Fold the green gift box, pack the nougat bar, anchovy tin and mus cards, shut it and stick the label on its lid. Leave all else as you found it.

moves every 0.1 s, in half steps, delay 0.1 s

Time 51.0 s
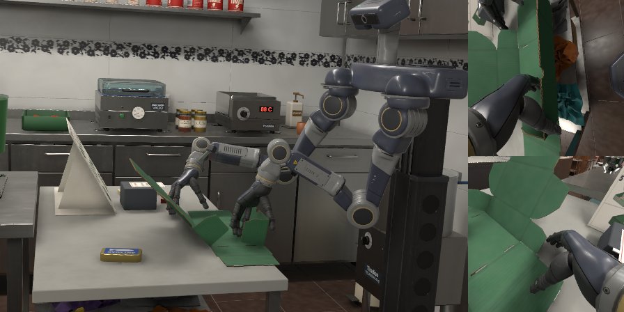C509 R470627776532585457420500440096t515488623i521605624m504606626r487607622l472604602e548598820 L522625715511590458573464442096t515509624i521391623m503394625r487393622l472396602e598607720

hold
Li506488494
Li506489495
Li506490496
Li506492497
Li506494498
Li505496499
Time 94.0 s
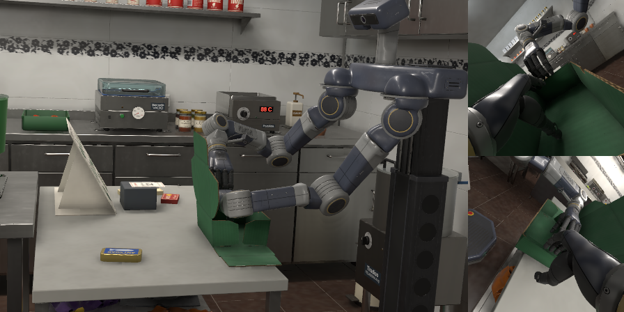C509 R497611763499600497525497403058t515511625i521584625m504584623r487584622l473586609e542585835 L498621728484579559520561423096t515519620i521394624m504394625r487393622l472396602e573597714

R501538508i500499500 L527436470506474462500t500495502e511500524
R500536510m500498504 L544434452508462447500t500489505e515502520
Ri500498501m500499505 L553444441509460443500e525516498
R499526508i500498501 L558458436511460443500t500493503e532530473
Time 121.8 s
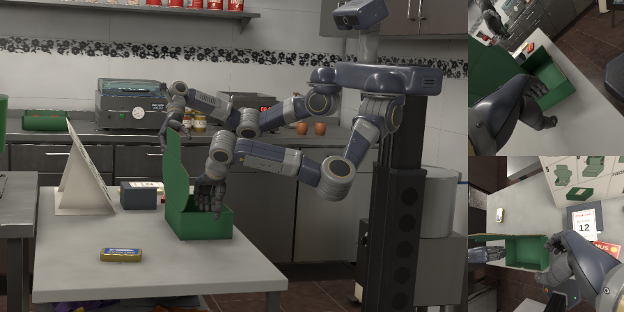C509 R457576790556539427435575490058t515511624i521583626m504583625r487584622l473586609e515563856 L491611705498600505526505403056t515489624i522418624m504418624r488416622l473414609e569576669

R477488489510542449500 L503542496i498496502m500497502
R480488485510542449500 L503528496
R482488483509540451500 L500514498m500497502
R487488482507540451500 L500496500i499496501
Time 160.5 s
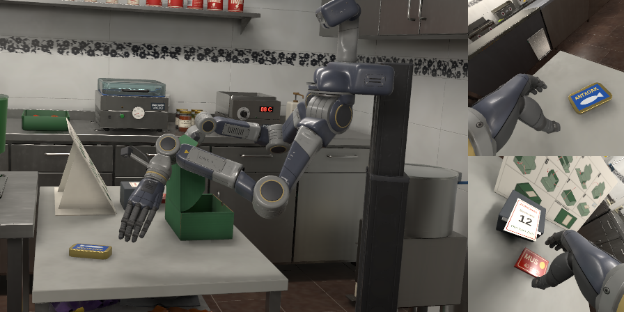C509 R449615828500600500400500500084t515497624i521596625m505596626r488597622l472597606e544578863 L439614659474597503512500599084t515503624i521404626m504404625r487403621l472403606e529590668

hold
hold
L477498505
L452498511500498500500
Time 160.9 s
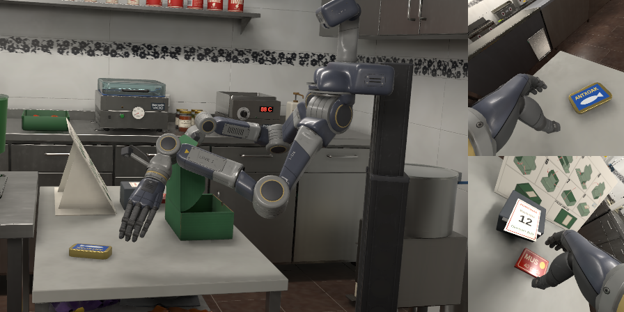C509 R448615828500600500400500500084t515497624i521596625m505596626r488597622l472597606e544578863 L439614659474597503512500599084t515503624i521404626m504404625r487403621l472403606e529590668

L441500515
L441502513
L444508512
L448514512500498500500
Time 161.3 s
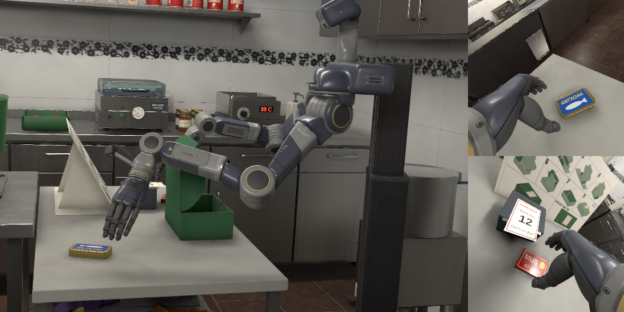C509 R448615828500600500400500500084t515497624i521596625m505596626r488597622l472597606e544578863 L427615662475597503511500599084t515503624i521404626m504404625r487403621l472403606e518584672

L454524511
L460534510
L479542505
L496540501
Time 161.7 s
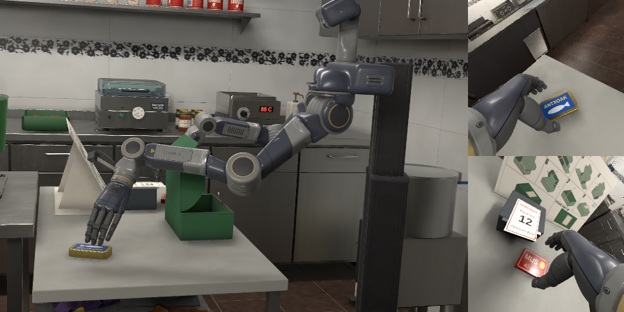C509 R448615828500600500400500500084t515497624i521596625m505596626r488597622l472597606e544578863 L416621664475597503510500599084t515503624i521404626m504404625r487403621l472403606e510577678

L504534499
L504522499
L504512501
hold
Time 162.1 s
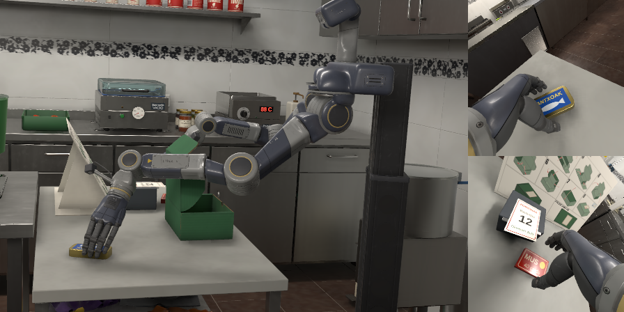C509 R449614828500600500400500500084t515497624i521596625m505596626r488597622l472597606e544578863 L415628664475597503510500599084t515503624i521404626m504404625r487403621l472403606e510579680

hold
hold
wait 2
L502496498
hold
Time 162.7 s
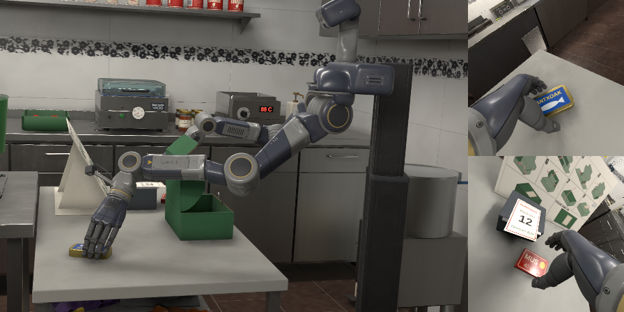C509 R448615828500600500400500500084t515497624i521596625m505596626r488597622l472597606e544578863 L415629664475597502510500599084t515503624i521404626m504404625r487403621l472403606e510579681

hold
hold
R502526498t500505500i500495500m499496500r500495500l500496502 L503502496500504500500t500495500i500504500m500505500r500506500l500501501
R501554496 L503504494500506502500
R501564496t500505500i500495500m500496500r500495500 L505502497500504502500t500495500i500504500m500505500r500506500l501502501
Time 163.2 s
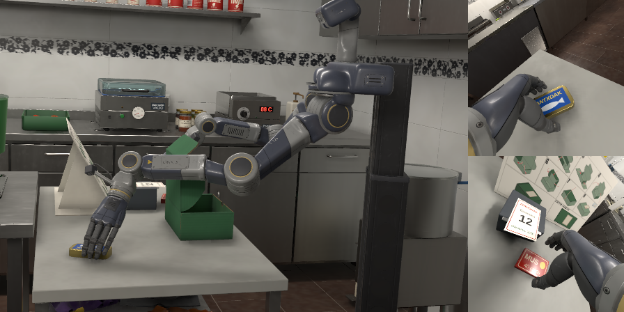C509 R448617828500600500400500500083t515498624i521595625m504596626r488596622l472596606e545579863 L415629664475597503512500599082t515502624i521405626m504405625r487404621l472403606e510579680

R500558498t500505500i500495500m500495500r500495500l501496501 L502498498500502500500t500495500i500504500m500505500r500506500l501505502
R502540498t500505500i500495500m500495500r500495500l501496501 Lt500495500i500504500m500505500r500505500l500505502
R502520500t500505500i500495500m500495500r500495500l500495501 Lt500495500i500504500m500505500r500505500
R502508500t500505500i500495500m500495500r500495500l500493501e498498502 Lt500495500i500504500m500505500r500505500l500505501
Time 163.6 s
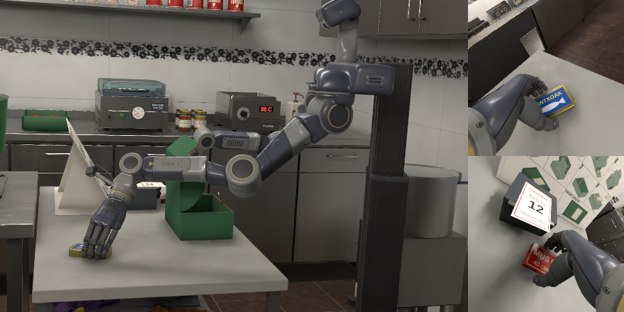C509 R448629827500600500400500500069t515505624i521588625m504589626r488589622l473590609e547584859 L415629663475597503514500599069t515495624i521410626m504412625r487413621l473408608e511580680

Rt500504500i500495500m500495500r500495500l500494500 Lt500495500i500504500m500505500r500505500l500505501e499492496
Rt500504500i500495500m500495500r500495500l500495500 Lt500496500i500504500m500505500r500505500l500504500
Rt500504500i500495500m500495500r500495500l500496500 Lt500496500i500504500m500505500r500505500l500504500
R504498501t499500500i500495500m500495500r500495500l500495500 Lt500496500i500504500m500505500r500505500l500504500
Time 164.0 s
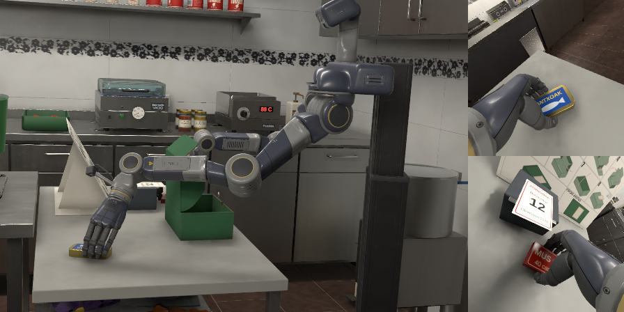C509 R448630827500600500400500500058t515510624i521582625m504583626r488583622l473583609e547584860 L415629664474597503514500599059t515490624i521415626m504418625r487418621l472414610e511579679

Ri500501500m500494500r499500500l500495500 Lt499501500i500504500m499500500r500500501l500504500
Rt500504500i500499500m500499500r499500500l500497500 Li500505500m500499500r500499500l500504500
Rt501514499i500496499m500500499r500499500 Li500505500l500504500
Rt501521498i500491499m500498499r500498500 Lt500495500i500501500m500502500r500501500l500503500
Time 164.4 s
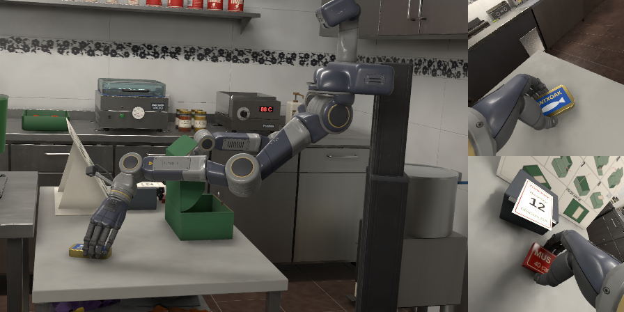C509 R448630827500600500400500500057t515508624i521581625m504580626r487581622l473578609e547584860 L415629664475597503514500599057t515491624i521419626m504419625r487420622l472419609e511579679

Rt501520498i500490499m500495499r501497500 Lt501487499i500503499m500504499
Rt500520498i500488499m500493499l500499500 Lt502479498i500507499m500506499r500502500
Rm500492499 Lt501480498i500509499r500503499
R502496500 Lt501480497i500511499m500507499l500502500
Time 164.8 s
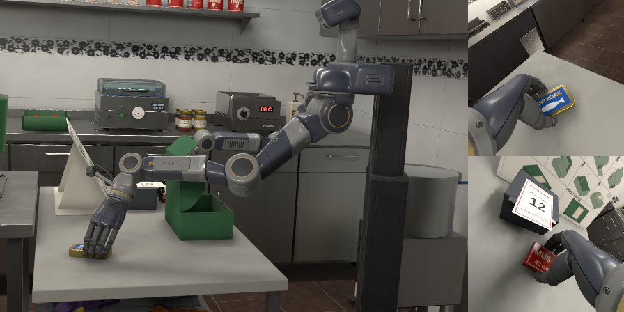C509 R448630827500600500400500500054t516512624i521580625m504581626r488581622l473577609e547584860 L415629664475597503514500599054t515488624i521419625m504420625r487420622l472422609e511579679

Rt500520497m500493499 Li500512499
hold
hold
R502484500 L504486501
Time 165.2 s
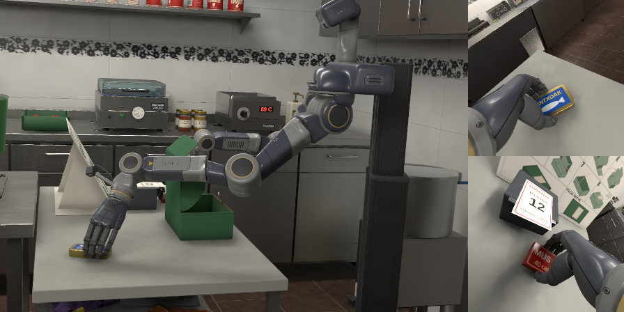C509 R448630827500600500400500500054t516511625i521580625m504580626r488580622l473577609e547584860 L415629664475597503514500599053t516488624i521420625m504420625r487421621l472424609e511579679

R506466501 L506468501
R523440506 L518440499
R545420507 L535422499
R560414507e526480530 L559426499
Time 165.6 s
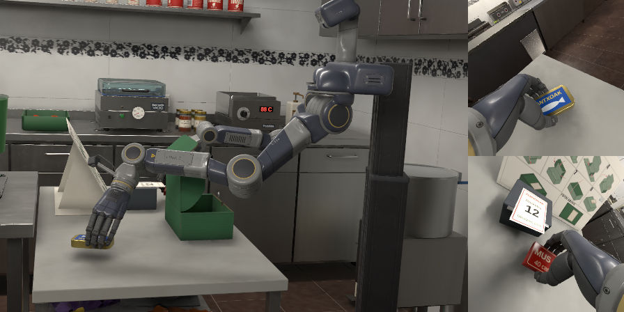C509 R451621828500600500400500500054t516511624i521580625m504580626r488580622l473577609e548582862 L417620664474597503513500599053t516488624i521420626m504420625r487421621l472424609e512579677

R562422503e524478528 L571444499
R540452500 L551470500
hold
hold
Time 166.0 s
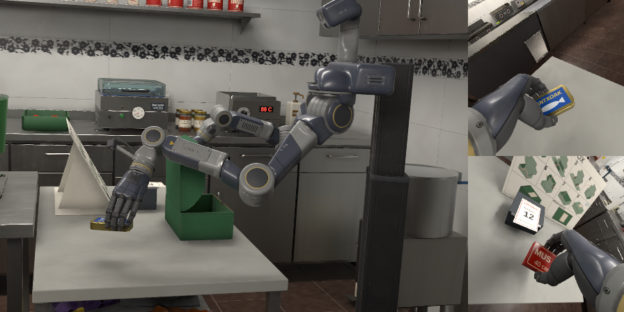C509 R462607829500600500400500500054t516511624i521580625m504580626r488580622l473577609e553579867 L428610664474597503513500599053t516488624i521420626m504420625r487421621l472424609e519584671

hold
R502498500
hold
R506496501 L506496499
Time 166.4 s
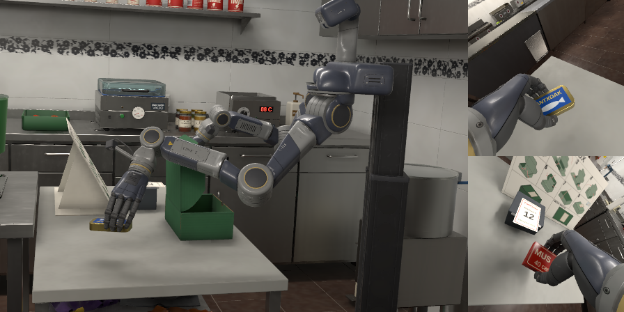C509 R461608829500600500400500500054t516511624i521580625m504580626r488580622l473577609e553579867 L428611664475597503514500599053t516488624i521420626m504420625r487421621l472424609e519583671

hold
L502498500
hold
hold
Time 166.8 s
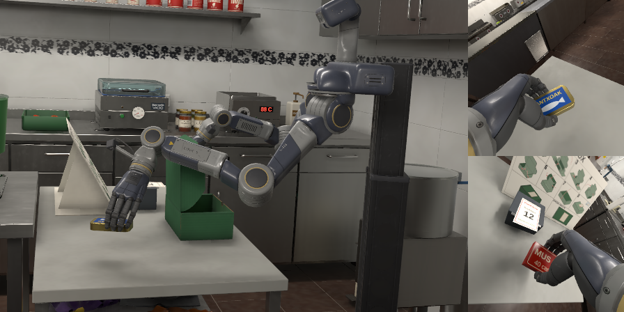C509 R461608829500600500400500500054t516511624i521580625m504580626r488580622l473577609e553579867 L428611664475597503514500599053t516488624i521420626m504420625r487421621l472424609e519584671

Lt499480498
B498498504
B493494516
B487487533
R508496501m501494499r499497499 B481480549
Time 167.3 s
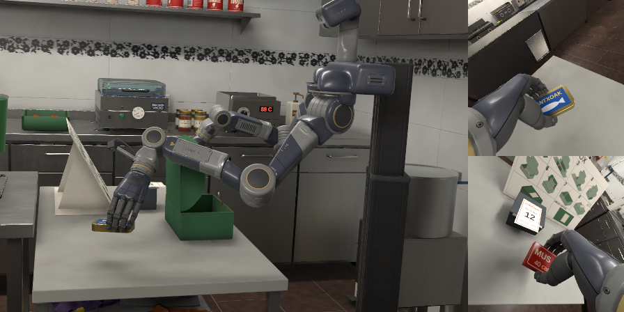C509 R461608827501600500400501498054t516511624i521580625m504580626r488580622l473577609e552579867 L431611661475597503512500599053t515488625i521420626m504420625r487421621l472424609e522584670

B476475559
B474472564
B475472565
B477475561
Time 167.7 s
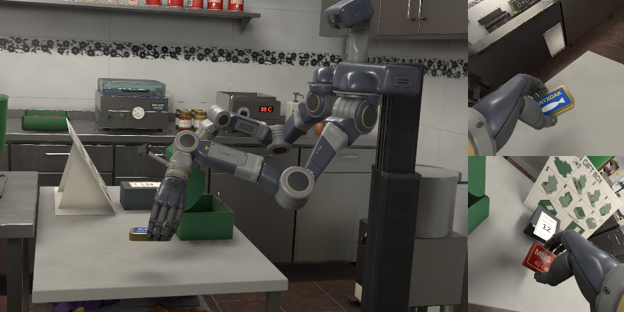C509 R462607813500600500402500481054t516511624i521580625m504580626r487580621l473577609e544579868 L460610645474597498494500600053t515488625i521420626m504420625r487421621l472424609e548584669

B480479551
B486485536
Lt501480497i500510499 B493492519
hold
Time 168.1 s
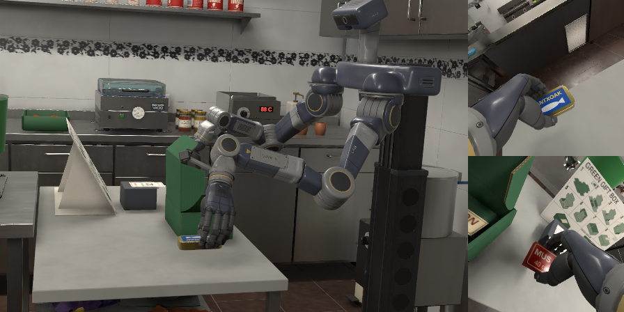C509 R463607801500600500406500466054t516511624i521580625m504580626r487580621l473577609e536579868 L488610635475597494479500598053t515488625i521420626m504420625r487421621l472424609e571583672

hold
hold
hold
hold
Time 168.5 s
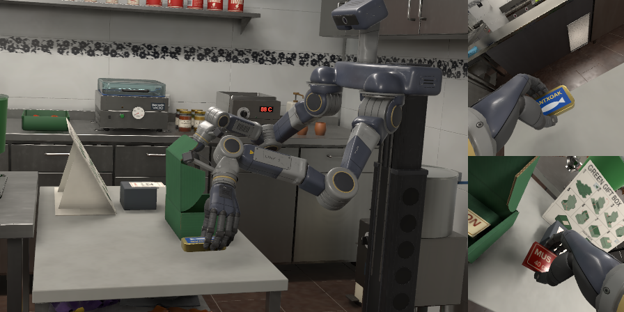C509 R462608800501600500406501465054t516511624i521580625m504580626r487580621l473577609e535579868 L489611634475597494478500598053t515488625i521420626m504420625r487421621l472424609e572583672

hold
hold
hold
hold
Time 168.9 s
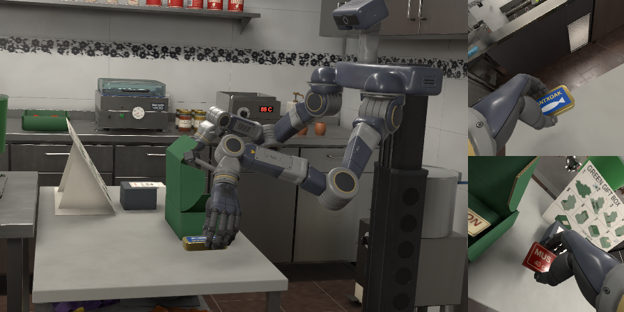C509 R463607800500600500406500465054t516511624i521580625m504580626r487580621l473577609e536579868 L490610634475597494478500598053t515488625i521420626m504420625r487421621l472424609e572584672

hold
L512490552498516502500
L523484603497532504500
L528482622497538504500e541544520
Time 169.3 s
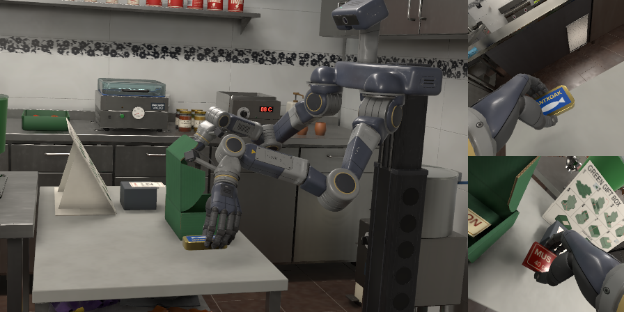C509 R463608800500600500406500465054t516511624i521580625m504580626r487580621l473577609e536579868 L490610638474597495483501599053t515488625i521420626m504420625r487421621l472424609e574586673

L531484620498540502500e538536518
L531488620500540502500e533532521
L531488620500542500500e529528523
L531490620500544500500e525524522
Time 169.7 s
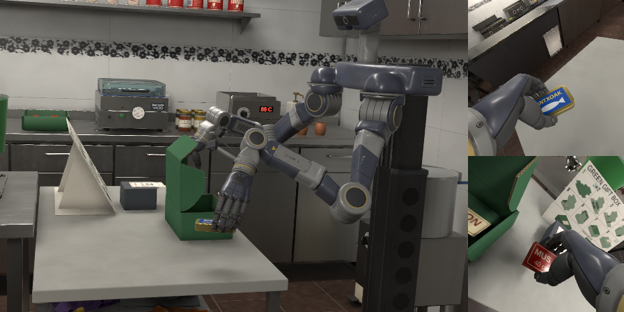C509 R463607801500600500406500465054t516511624i521580625m504580626r487580621l473577609e536579868 L496607665471596501512503599053t515488625i521420626m504420625r487421621l472424609e583595678

L529490620500544500500e519522521
L527492619500544500500e511516520
L524492621500546500500e504512517
L518494620500546498500e492506513
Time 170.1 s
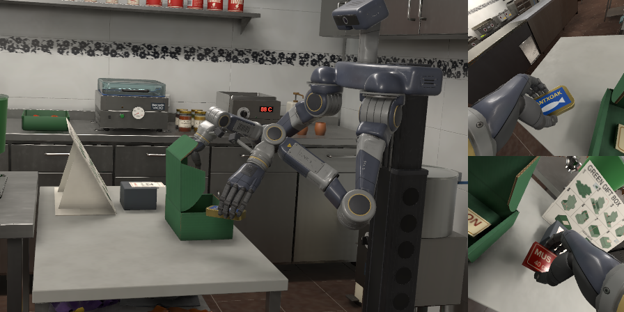C509 R463607800500600500406500465054t516511624i521580625m504580626r487580621l473577609e536579868 L502605691473596509544503590053t515488625i521420626m504420625r487421621l472424609e587600683

L508496619500546498500e478498511
L495496616500546498500e464490509
L479496612500546498500e448482506
L457498601500544498500e435474504
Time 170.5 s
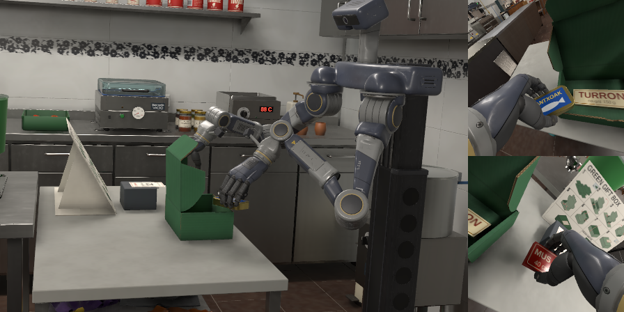C509 R463607800500600500406500465054t516511624i521580625m504580626r487580621l473577609e536579868 L502604721480596518575503566053t515488625i521420626m504420625r487421621l472424609e580598686

L436500588503544496500e429466503
L415500568503546496500e429456501
L406498549502544498500e435454500
L438496523502526500500
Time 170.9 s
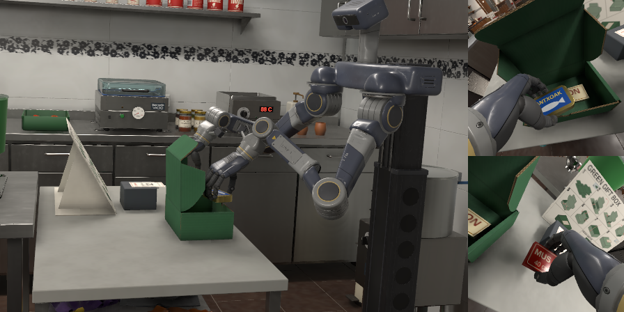C509 R463608801500600500406500465054t516511624i521580625m504580626r487580621l473577609e536579868 L490604738490597523592500540053t515488625i521420626m504420625r487421621l472424609e568592686

L479496503502508502500
Rt499520497r501497500 L501496496
hold
hold
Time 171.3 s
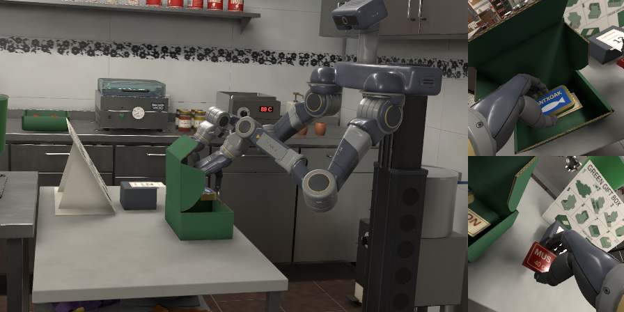C509 R463608801500600500406500465054t516511624i521580625m504580626r487580621l473577609e536579868 L482604741493597525596500529053t515488625i521420626m504420625r487421621l472424609e563588686

hold
L500500498
L499502496
hold
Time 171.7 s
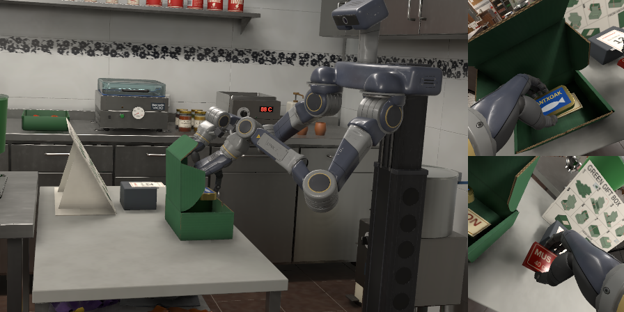C509 R463608801500600500406500465054t515511624i521580625m504580626r487581622l473577609e536579868 L482604741492597525596500529053t515488625i521420626m504420625r487421621l472424609e563588686

L503500496500500500500
hold
hold
L499532496
